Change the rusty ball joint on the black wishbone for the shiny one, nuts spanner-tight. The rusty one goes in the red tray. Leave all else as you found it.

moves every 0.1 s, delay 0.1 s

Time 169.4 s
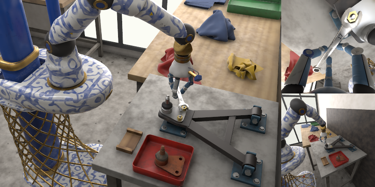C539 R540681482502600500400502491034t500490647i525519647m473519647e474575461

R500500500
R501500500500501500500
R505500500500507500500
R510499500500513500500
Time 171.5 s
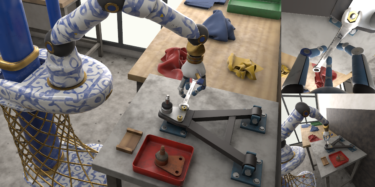C539 R551681481501600499408502539036t500487646i526519647m473519647e481579465

Rt500492501
Rt500493501
hold
hold
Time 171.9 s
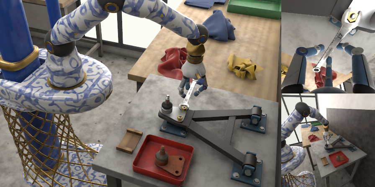C539 R551681481501600499408502539041t500479646i526519647m473519647e481579465

hold
R507500496500506500500
R513500493500513500500
R516500490500517500500
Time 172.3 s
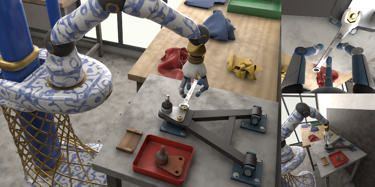C539 R553681480501600499410501545043t500477646i526519647m473519647e482579465

R515499489500517500500
R514499488500517499500
R513500487499516499500
R512500486499516500500
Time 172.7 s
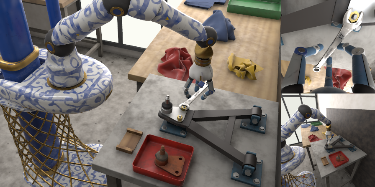C539 R558681476501600499424501565044t500477646i526521647m473520647e485582466

R512500485499516500500
R511500483499516499500
R510499483500516499500
R509499482500516499500
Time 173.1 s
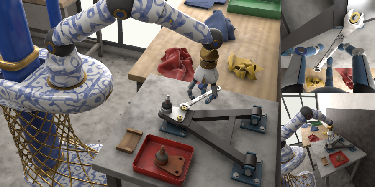C539 R562681472501600499442501581046t500477646i526523647m473522647e488585467

R508500481499516500500
R507500480499516500500
R506500480499515500500
R505500479499515499500
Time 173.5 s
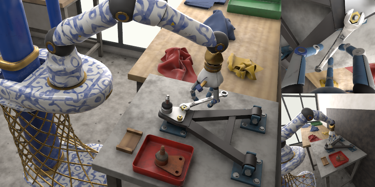C539 R564681467500600499462501593048t500477646i527525647m474525647e489587466

R504500479499515499500
R503499478499515500500
R501500477499514500500
R500500478499514500500
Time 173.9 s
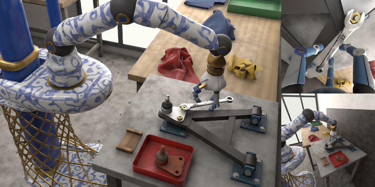C539 R566681462500600499483501598050t500477646i527527647m474528647e490589466

R499500478499513500500
R499500478498512500500
R498500479498511500500
R498499481
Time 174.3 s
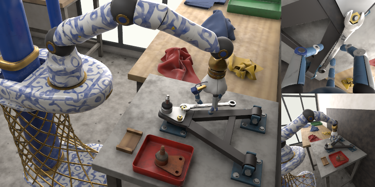C539 R565681458499600499500501600055t500477646i528530647m474535647e490589465

R499500483499503499500
hold
R498499489498501500500
hold
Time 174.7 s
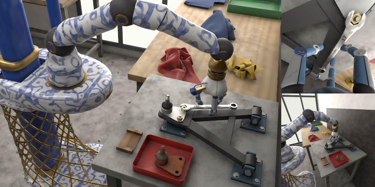C539 R565681456500600500504500600055t500477646i527531647m474533647e490589464

R499500488
hold
hold
R497500485499504500500
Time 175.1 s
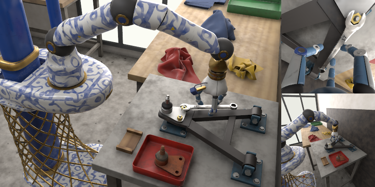C539 R565681456500600499504501600055t500477646i527531647m474533647e490589465

R496500482499507500500
R496500481499509500500
R496500481499508500500
R496500483498505500500
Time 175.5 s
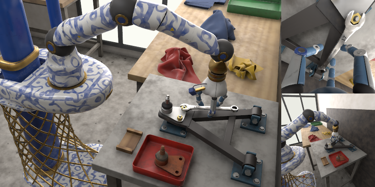C539 R565681454500600500514500599055t500477646i527531647m474534647e490589464

hold
hold
R496500485499503501500
R496500483499505501500
